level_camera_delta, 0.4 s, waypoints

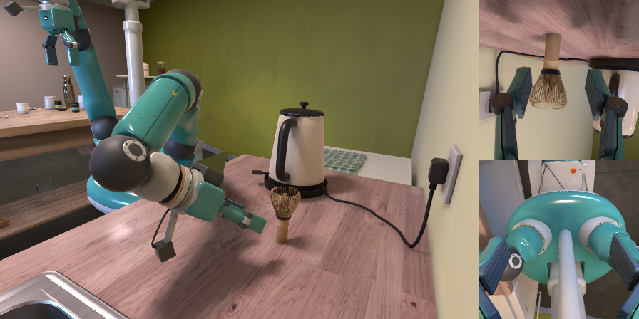R -467 -8 788, 0 100 0, -85 0 53, 96. L 20 239 446, 72 54 44, -55 5 83, 55. Camera 1217, 1 29 96, 100 -3 0

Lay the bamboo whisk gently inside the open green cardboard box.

R500500500 L523531500517510481497
